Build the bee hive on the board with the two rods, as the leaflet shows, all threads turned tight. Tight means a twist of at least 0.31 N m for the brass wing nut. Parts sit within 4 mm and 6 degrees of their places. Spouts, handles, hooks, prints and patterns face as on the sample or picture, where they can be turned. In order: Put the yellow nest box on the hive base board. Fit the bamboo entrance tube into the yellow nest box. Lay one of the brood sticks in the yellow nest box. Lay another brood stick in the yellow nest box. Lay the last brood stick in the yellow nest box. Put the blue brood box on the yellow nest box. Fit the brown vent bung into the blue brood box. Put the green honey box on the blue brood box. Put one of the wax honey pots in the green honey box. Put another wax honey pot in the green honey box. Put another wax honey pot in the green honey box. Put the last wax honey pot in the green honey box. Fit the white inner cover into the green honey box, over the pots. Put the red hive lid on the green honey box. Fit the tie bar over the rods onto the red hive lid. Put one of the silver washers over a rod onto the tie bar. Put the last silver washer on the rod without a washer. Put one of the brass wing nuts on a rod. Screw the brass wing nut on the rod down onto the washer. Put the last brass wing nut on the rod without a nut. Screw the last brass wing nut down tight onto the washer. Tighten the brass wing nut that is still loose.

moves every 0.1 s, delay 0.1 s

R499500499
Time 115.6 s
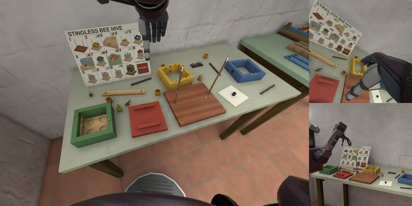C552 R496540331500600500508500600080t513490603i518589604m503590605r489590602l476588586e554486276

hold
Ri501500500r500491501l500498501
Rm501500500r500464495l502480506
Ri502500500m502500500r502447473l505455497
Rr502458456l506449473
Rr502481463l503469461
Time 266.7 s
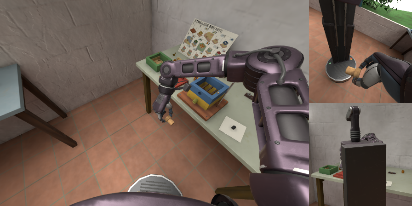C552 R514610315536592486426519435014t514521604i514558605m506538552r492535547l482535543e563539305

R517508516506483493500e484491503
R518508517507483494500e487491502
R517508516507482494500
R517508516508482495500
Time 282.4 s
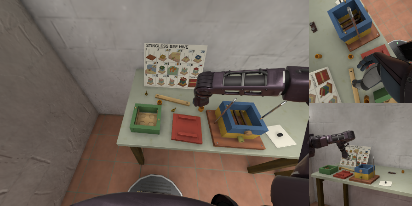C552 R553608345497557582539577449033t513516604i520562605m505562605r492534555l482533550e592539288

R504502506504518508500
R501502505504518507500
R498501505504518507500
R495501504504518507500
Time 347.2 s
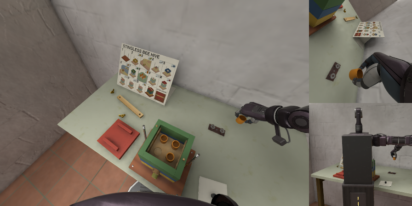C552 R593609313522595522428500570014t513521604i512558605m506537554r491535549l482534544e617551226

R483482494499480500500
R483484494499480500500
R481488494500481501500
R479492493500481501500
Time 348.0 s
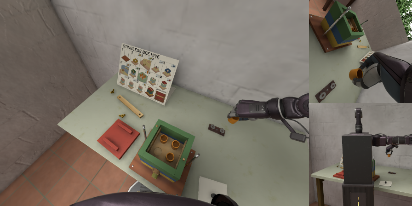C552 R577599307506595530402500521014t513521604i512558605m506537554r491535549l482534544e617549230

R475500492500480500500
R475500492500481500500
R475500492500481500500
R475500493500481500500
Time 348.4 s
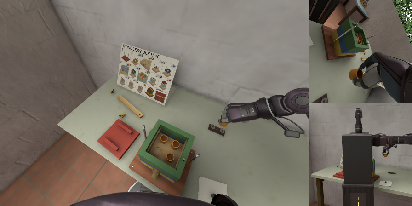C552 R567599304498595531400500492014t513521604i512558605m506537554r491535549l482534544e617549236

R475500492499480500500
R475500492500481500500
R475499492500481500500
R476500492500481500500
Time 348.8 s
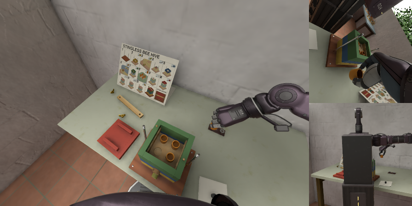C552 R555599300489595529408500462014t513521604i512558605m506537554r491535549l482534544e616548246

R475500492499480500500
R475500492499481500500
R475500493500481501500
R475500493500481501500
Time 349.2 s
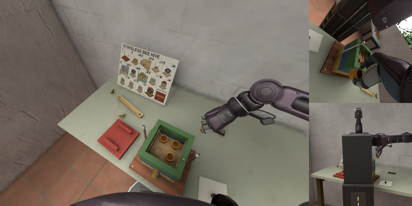C552 R545599297481595523422500437014t513521604i512558605m506537554r491535549l482534544e613547257

R475499492500481500500
R475499492500480500500
R475500492500480500500
R475500492500481500500
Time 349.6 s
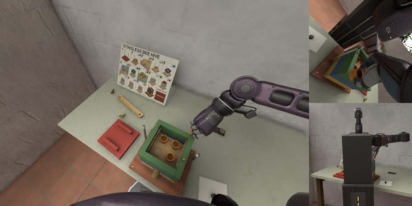C552 R535599293475595517443500418014t513521604i512558605m506537554r491535549l482534544e607548269

R475500492500481500500
R475500492500481500500
R475500493500481500500
R475499492500481500500
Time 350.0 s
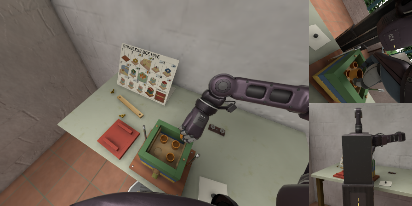C552 R525599290471595510468500405014t513521604i512558605m506537554r491535549l482534544e598548282

R475499492500481500500
R475500492500481501500
R474500492500481501500
R475500492500481500500
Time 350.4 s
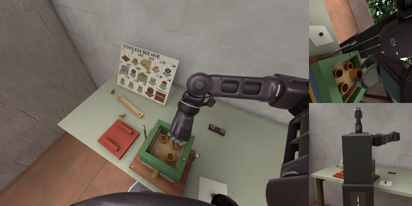C552 R516599287469595502492500400014t513521604i512558605m506537554r491535549l482534544e590549291

R476501493500481500500
R477502493500483500500
R482505494500487500500
R488507495500491500500
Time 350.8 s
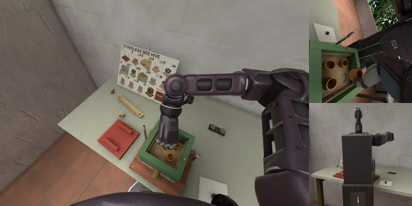C552 R505600283470595493522500402014t513521604i512558605m506537554r491535549l482534544e574551301

R494505497
Re486451505
hold
R499500500
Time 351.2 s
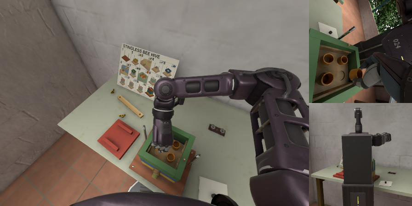C552 R503602282470595491527499404014t513521604i512558605m506537554r491535549l482534544e572552302

R499501500e500496500
R498506499500499500500e497494502
R498512499e496494502
R498515499e496495502
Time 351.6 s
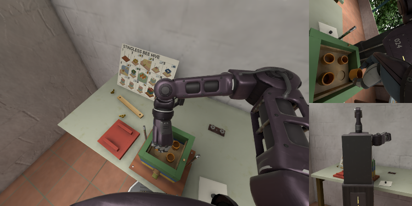C552 R503603282470595491528500404014t513521604i512558605m506537554r491535549l482534544e571549303

R499515500e496492502
R499517499e494493503
R499515499e495495503
R499514499e495499502
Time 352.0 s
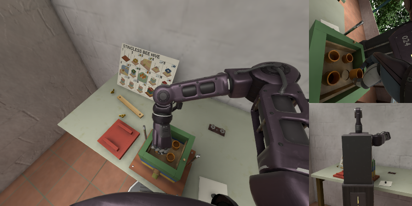C552 R503610282470595491528499404014t513521604i512558605m506537554r491535549l482534544e569548303

R499513499e496504501
R499508499e500505502
R499503500
R499501500
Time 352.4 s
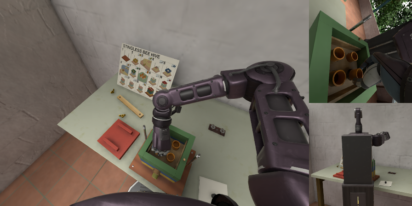C552 R503614282470595491528499404014t513521604i512558605m506537554r491535549l482534544e568549304

hold
hold
hold
R500501499500500501500
R500502498499500502500
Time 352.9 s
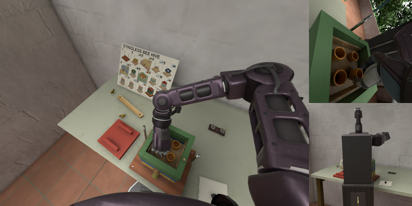C552 R503615282470595491528499404014t513521604i512558605m506537554r491535549l482534544e568550304

R500503498499500502500
R499504499499500501500
R499505499
R499504499
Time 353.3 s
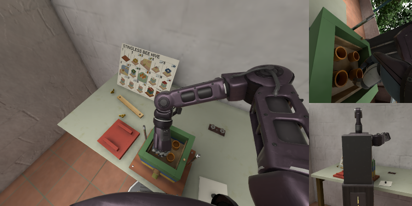C552 R503616282468594489528499404014t513521604i512558605m506537554r491535549l482534544e569552303

hold
R499501500
hold
hold
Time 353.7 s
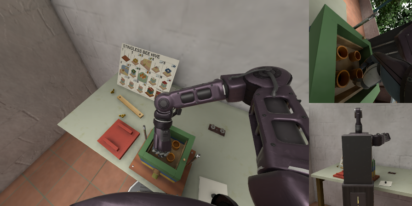C552 R503617282468594489528499404014t513521604i512558605m506537554r491535549l482534544e569552303

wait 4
R498501499
hold
hold
hold
Rt500504499i501495499
Rt501500500i500499500
Rt500498500i500502500
R499500500t500496500i500504500
hold
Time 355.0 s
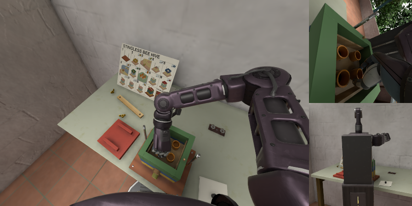C552 R503618282468594490528499404016t512519604i512559605m506537554r491535549l482534544e569552303

Rt500498500i500503500m500500501r500500501l500500501
Rm500500504l500500502
Rm500500505r500500502l500499503
R499494499m500500505r500498503l500500503
R499483499m499500504r500498503
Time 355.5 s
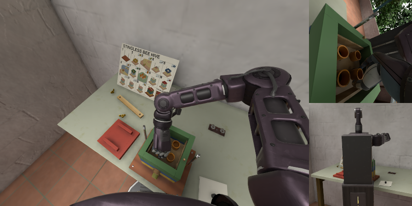C552 R503618282468594489528499404020t512517604i512563605m506537558r491535550l482534546e569552303

R499472499r500499503l500500501
R498464499l500500501
R498469499m500500501e499465499
R498485499r500500501l501500501
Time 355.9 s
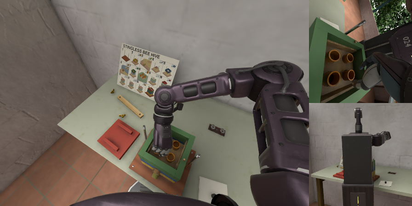C552 R503607282468594490528499404021t512516604i512563605m505537562r491533553l481534548e570547303

Rr500500501
hold
Rr500501501l500499501
Rt500499500i500501500m500500501
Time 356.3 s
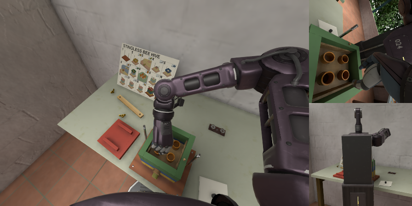C552 R503603282468594490528499404021t512516604i512563605m505536562r492533555l482534549e569540303

R499500499t500493501i501507501m500501510
Rt500484501i502516501m499509527
Rt500478500i504519500m498533539
Rt501480498i506518498m500550531
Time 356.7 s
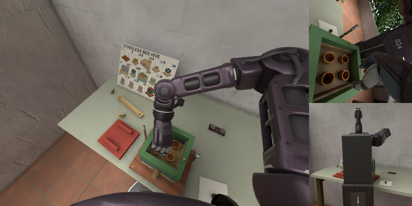C552 R503603282468594489528499404039t512506605i514575607m504540582r492534555l482533550e569540303

Ri505511498m501539515
Rm502524502
hold
Rt500499500
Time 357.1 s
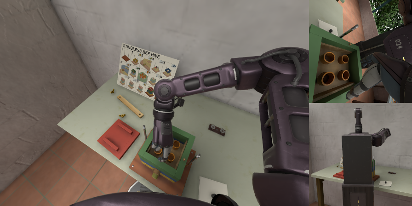C552 R503603282468594489528499404080t513490603i519589604m505587606r492534555l482533550e569540303

hold
R499495499t500513501i501489501m500492500
R499482499t500512501i501485501m500488500
R499475499t500512501i500486501m500489500
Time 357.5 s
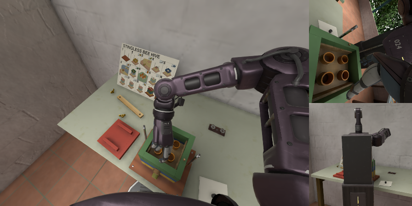C552 R503600282468594490528499404071t513497604i520579605m505582606r492534555l482533550e570538302

R499482499i500488500m500489500
Rt500503499i500488500m500488500
Rt500503498i500489500m500488500
Rt500508499i500495500m500488500
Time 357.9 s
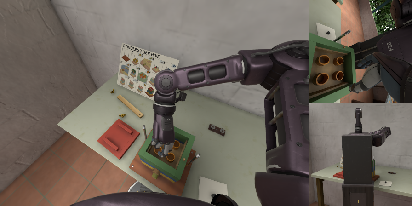C552 R503595282468594490528499404051t513504605i520566605m505569606r492534555l482533550e570536302

Rt500510500i500495500m500494500
Rt500511500m500495500
Rt500502500m500498499 B496498494
Rt500501500m500498500 B488496481
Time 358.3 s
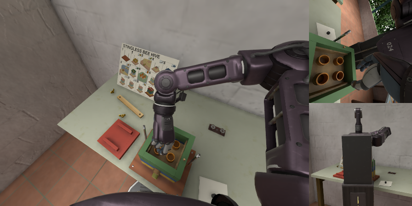C552 R503596282468594489528499404032t513515605i520560606m505560606r492534555l482533550e570536302

Rt500502500i500499500m500498500 B477493464
Rt500507499i500497499m500497499r500500499l501500499 B467491449
R500499495t500502500i500499500m500500499r500500501l501500500 B460490438
Rt500502500i500501500m500501500r500500501 B456489431
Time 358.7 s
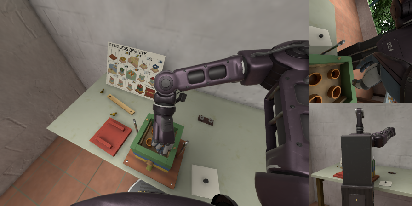C553 R503596281468594489528499404026t513519604i520557605m505557604r492534555l482533549e570536301

Rm500502501l500500501 B454489428
B455489429
B459490435
B466491445
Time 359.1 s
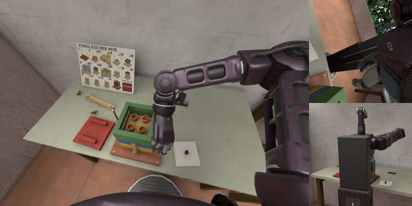C552 R503596282468594490528499404028t513519604i520559605m505559605r492534556l482533550e567536306

R498500501 B474493459
B484496475
Rr500500499
hold
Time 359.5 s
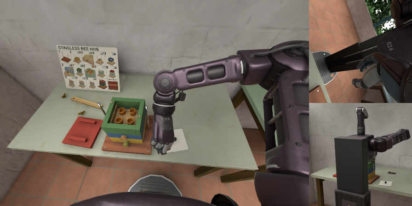C552 R503596282468594490528499404028t513519604i520559605m505559605r492534556l482533550e569536304

hold
hold
hold
hold
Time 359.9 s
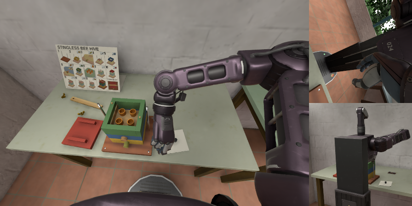C552 R503596282468594489528499404027t513519604i520559605m505559605r492534555l482533550e570536302

hold
hold
R506515507500507499500
R514529514501515498500
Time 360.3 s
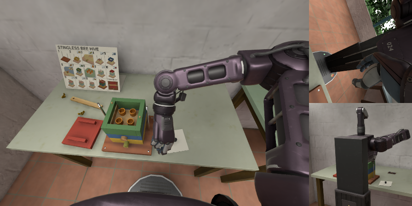C552 R504598283468594491524499403027t513519604i520559605m505559605r492534555l482533550e572538301

R519535517501518498500e524518490
R519536517501518498500e521516490
R518536516500518498500e519516490
R517535516501518498500
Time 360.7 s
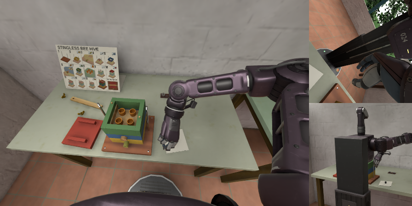C552 R512613291469595499498499400027t513519604i520559605m505559605r492534555l482533550e580546297

R517535517501518498500
R517535517500518498500
R517535517500517498500
R517535517500517497500e509516492
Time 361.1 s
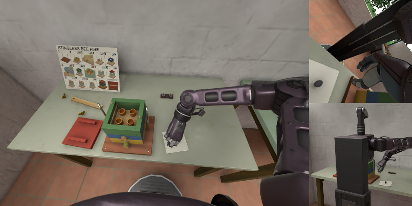C552 R520629298473596507473499404027t513519604i520559605m505559605r492534555l482533550e586555293

R515531515500515498500e507514493
R514528513500513498500e505514494
R511522511501509499500e502512496
R507516508501505499500
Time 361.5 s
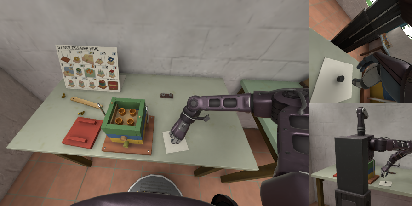C552 R525639304476597511456499410027t513519604i520559605m505559605r492534555l482533550e588559291

R503508504
R500503501
hold
hold
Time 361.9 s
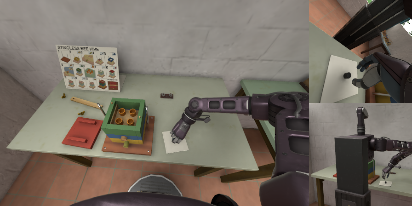C552 R527643306477597512454500411027t513519604i520559605m505559605r492534555l482533550e588562291

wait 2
R500510499
R500520499
R499522500
R499517500
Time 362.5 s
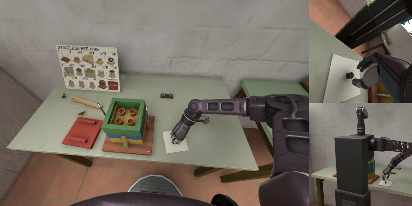C552 R527647306477597512454500411027t513519604i520559605m505559605r492534555l482533550e587564291

R499513499
R499510499
R499506499
R499502499
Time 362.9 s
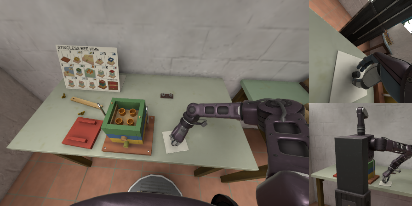C552 R527653306477597512454500411027t513519604i520559605m505559605r492534555l482533550e585569291

hold
hold
Rt499505500i500495500m500495500
hold
Rt500505500i500495500m500494500
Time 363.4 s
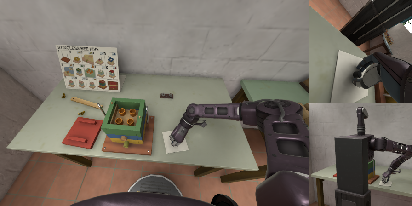C552 R527654306477597512454500411021t512522605i520556605m505556606r492534555l482533550e585569291

Rt500504500i500495500m500494500
Rt500504500i500495500m500494500
Rt500505500i500495500m500495500
Rt500503499i499499499m500498499
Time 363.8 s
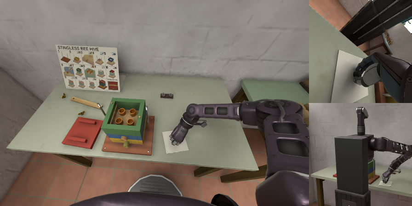C552 R527654306477597512454500411013t513525605i520551606m505550606r492534555l482533550e585569291

Rt501507498i499498499m500498498r500500498l500500498
R499494500e501494502
R498484500t501508498i500496499m500496498r500500497l501500498e503488502
R496472500t500507498m500495499l501500498e507481500
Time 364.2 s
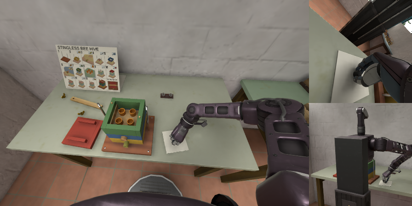C552 R527651306477597512454500411012t513526604i520552605m505551605r492534553l482533548e585567291

R494462500500501500500e508476500
R491455501500502500500i499496499r500500498l500500498e508471500
R488450502500502500500e506470500
R486447503500502500500e504471500
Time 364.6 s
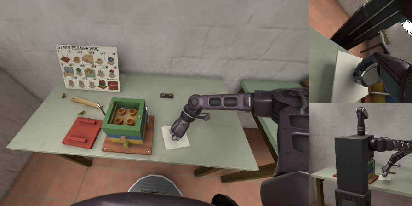C552 R524633306478597513452500412012t513526604i520551605m506550606r492534551l482533546e588555291

R484446503500503500500e502471501
R484447502500503500500e500470500
R484446503500503500500e497471501
R484447503499502500500e497473500
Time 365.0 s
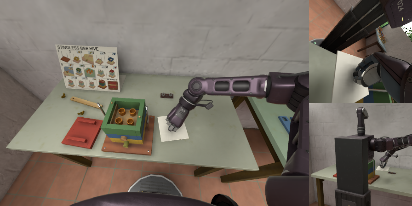C552 R519613308478597514449501414012t513526604i520551605m506550606r492534551l482533546e589545291

R484447503499502501500e497473499
R483448503500503500500e495473499
R482450503500503500500e492473500
R477456504500503500500e486477504
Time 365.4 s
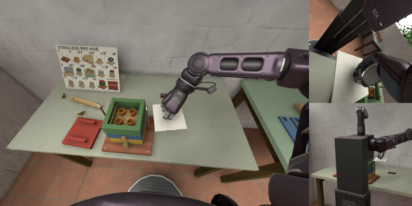C552 R511589309479597515445500416012t513526604i520551605m506550606r492534551l482533546e586531291

R471465506e479481509
R462476508500502500500e472486514
R454487510500503500500e464491518
R449495512500503500500e460501521
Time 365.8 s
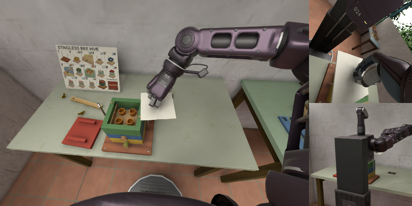C552 R499578312479597515443500418012t513526604i520551605m506550606r492534551l482533546e578526295

R446499512500503501500e457508521
R447502512500503501500
R450505511501503501500
R458512509501503500500e464516512
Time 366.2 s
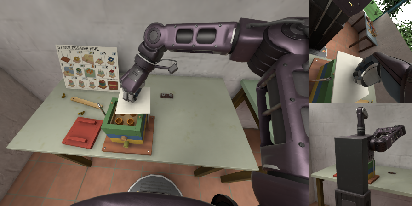C552 R478578317480597515439500420012t513526604i520551605m506550606r492534551l482533546e560527303

R468523506501503500500
R479533504500503500500
R490538502501503501500
R497535500
